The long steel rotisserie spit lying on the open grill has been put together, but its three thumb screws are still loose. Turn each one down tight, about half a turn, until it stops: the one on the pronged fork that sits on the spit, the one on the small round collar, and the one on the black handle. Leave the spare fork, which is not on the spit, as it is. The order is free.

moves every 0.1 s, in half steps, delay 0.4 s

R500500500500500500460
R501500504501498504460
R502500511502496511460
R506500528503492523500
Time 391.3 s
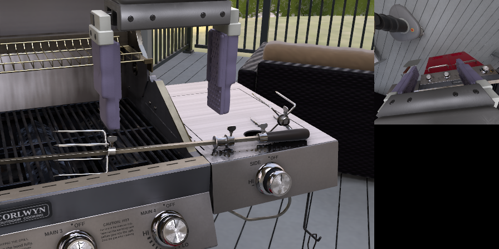C522 R496537348500600500409500459094e573444345

R509502547504488536500
R516504572509480547460
R523506594515474551460
R532510616525468551500
R540512639536464547500
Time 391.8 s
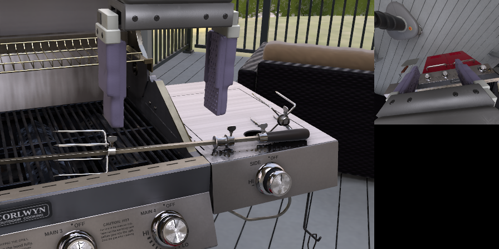C522 R496537350493600501410494457067e578441346

R546514655547462544500
R550516666557462538500
R553518668563466531500
R555522671565468521500
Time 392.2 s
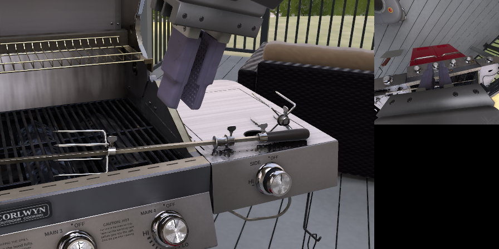C522 R500538365466594506422475443016e590435351

R557526667564470507500
R561530670562472490500
R563534669558476479500
R563540669556476470500
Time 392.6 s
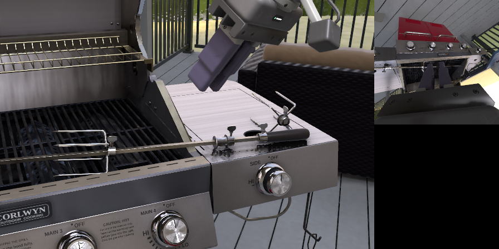C522 R506541388446582521438479424016e595434355

R564546667548476462500
R565550663538474453500
R560554648522474448500
R557552626510476449500
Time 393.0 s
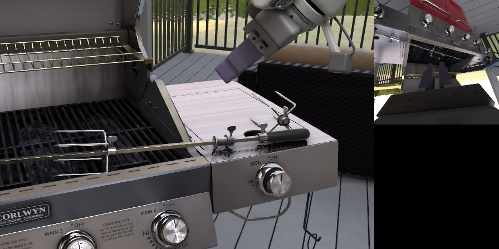C522 R517546418442571539454511412016e587438361

R549550608501478451500
R547546599498480456500
R545546597494478457500e597556656
R547548597487476458500e596574652
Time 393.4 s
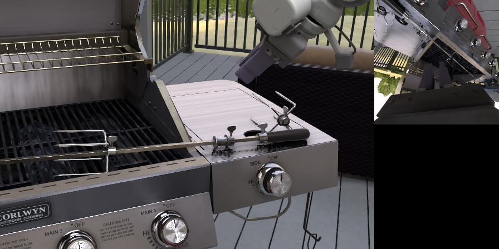C522 R526555442453576546474537411016e583444375

R546554595479472458500
R547560591469470458500
R543562580462470458500
R540558565456472461500
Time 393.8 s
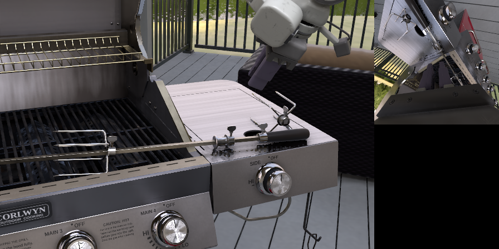C522 R533562456468585541493541409016e592449393

R533548545456478467500
R523534526463484475500
R515522514475490484500
hold
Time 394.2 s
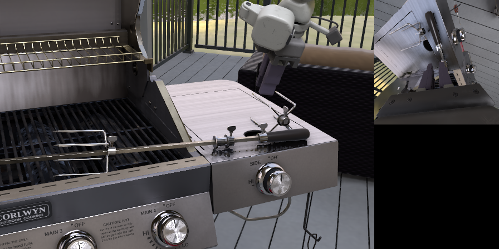C522 R541572473487597521518523404016e604471419

hold
hold
hold
R497502497
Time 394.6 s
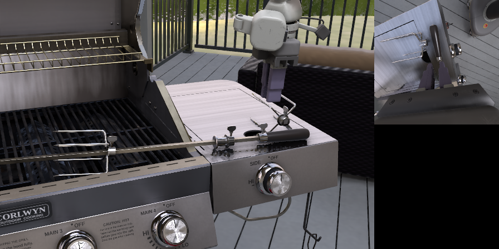C522 R545578478499600501529501404016e602484426

R493506494
R488512491
R486520489
R486528489
R490538491
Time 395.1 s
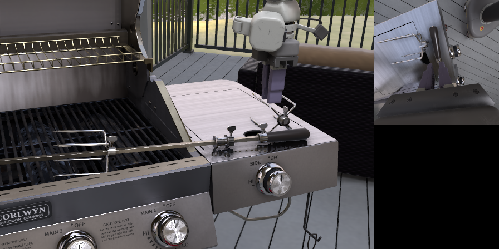C522 R545579478500600500529500404016e601485426

R493546494
R497554497
R499550498
R500542498
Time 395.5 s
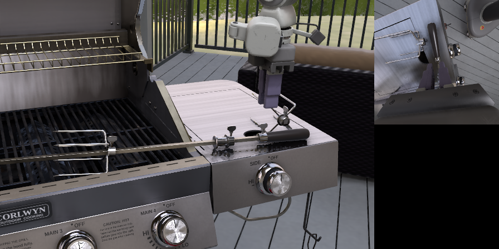C522 R542582476500600500529500404016e599487426

R500528498
hold
hold
R500500500500500500484
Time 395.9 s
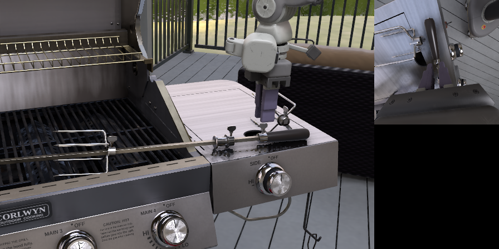C522 R542589476500600500529500404016e598490427

hold
hold
hold
R500498498500504500500
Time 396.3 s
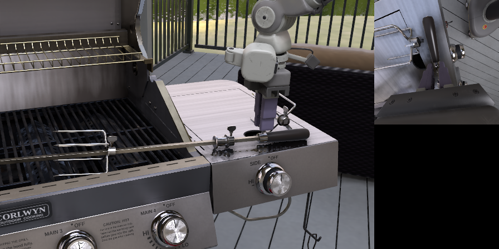C522 R542593476500600500529500404016e597492427

R500498500500522500500
R500498500500546500500
R500498500500580500500
R500500500500610500500
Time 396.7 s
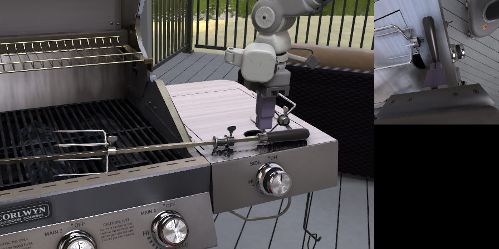C522 R542593476500600500529500404002e597492427

R500498500500630500500
R500498500502640500500e475484486
R500498500500644498500
R502498500500648498500
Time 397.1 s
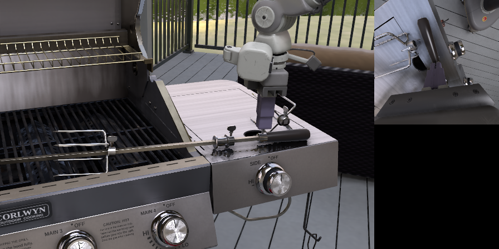C522 R542593476500600500502500400002e595491426

R500498500500648500500
R500498500502648499500
R500498498502648499500
R500500498500646498500
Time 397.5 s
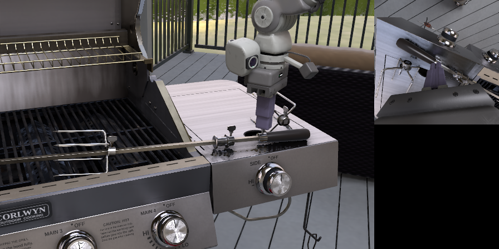C522 R542593476500600500439500421002e592489425

R500498500500644498500
R502498500500638498500
R500498500500626498500
R500498500500612498500
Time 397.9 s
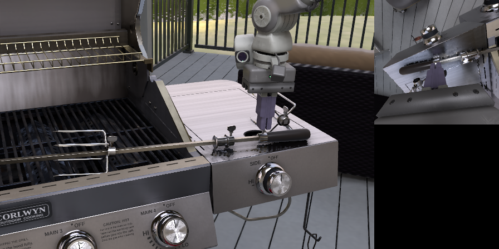C522 R542593476500600500400500501002e585487420

R500498500500590498500
R502500500500572500500e490498491
R500500500500552500500
R502500499500540500500
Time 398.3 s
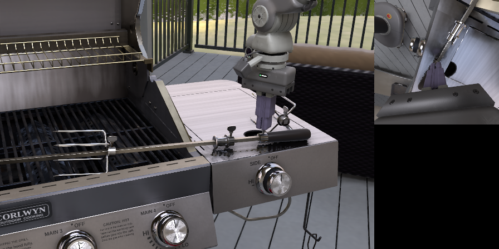C522 R542593476500600500423500563002e581486418

R500498500500528498500
R500498498500522498500
R500498500500518498500
R500500498500518500500
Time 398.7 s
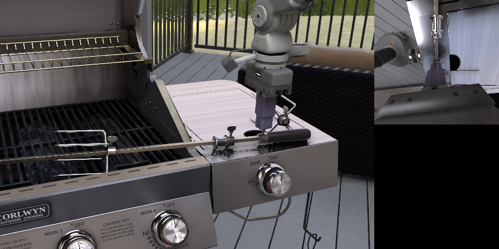C522 R542593476499600500458500591002e578486416

R500500500500518500500
R500500500500518500500
R500498500500518500500
R500500500500496500500
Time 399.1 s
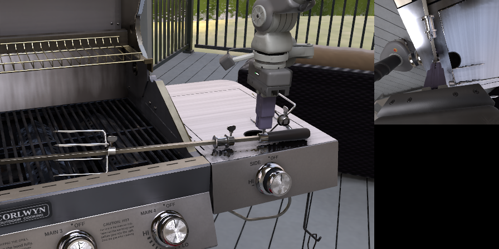C522 R542593476500600500473500596002e577486415

hold
hold
hold
hold
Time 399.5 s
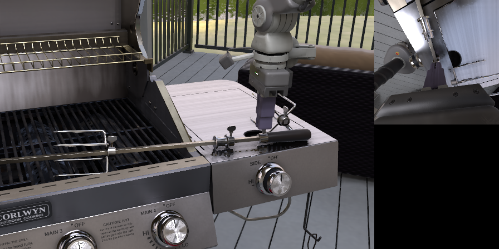C522 R542593476500600500481500598003e577486415

R500498500500502500514
hold
hold
hold
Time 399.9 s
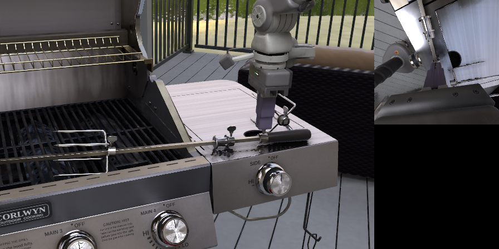C522 R542593476500600500476500597002e577486415

R500500498
hold
R500496498
R500486500
R500476500
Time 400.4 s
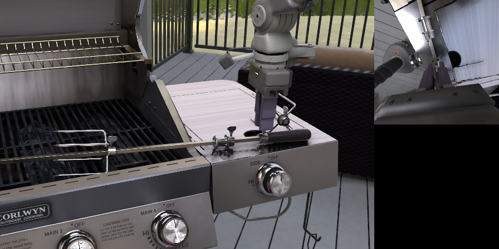C522 R542593476500600500477500597016e577486415

R500466500
R500462498500492500500
R499464498500480500500
R495468497500456500500
R491476496500426500500
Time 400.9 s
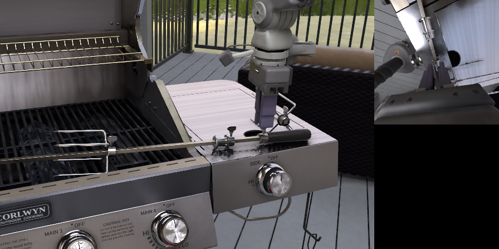C522 R542590476500600500477500597016e577485415

R484480496500398500500
R479486493500378500500
R475490492500370502500
R473494492500366502500
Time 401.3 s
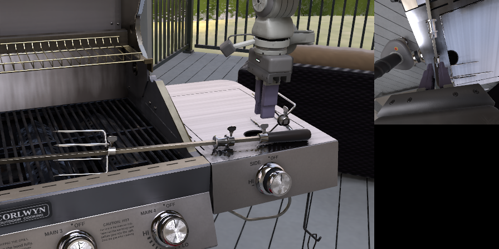C522 R541585475500600500464500593016e578482414

R473496492500366502500
R473498492500366500500
R471500491500366500500
R471500491500366500500e516520518
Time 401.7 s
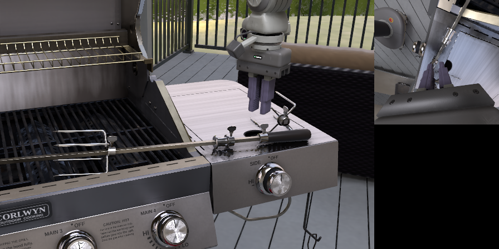C522 R537583474500600499410500544016e581482416

R471500491500366502500e516520518
R471500491500364502500e515520516
R473502492500364502500e511522515
R471502491500364500500
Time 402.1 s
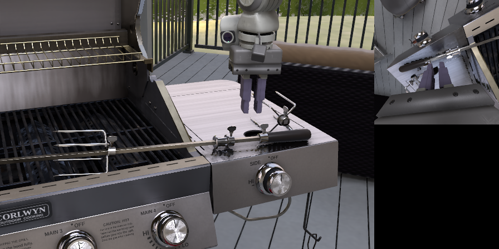C522 R533583473501600500404501471016e583484418

R475502492500368500500
R479502493500372500500
R483502494500384500500
R486500497500410500500
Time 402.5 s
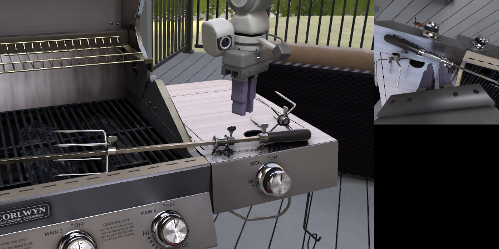C522 R528583472500600500451500413016e585488420

R493500496498438500500
R497500497
hold
hold
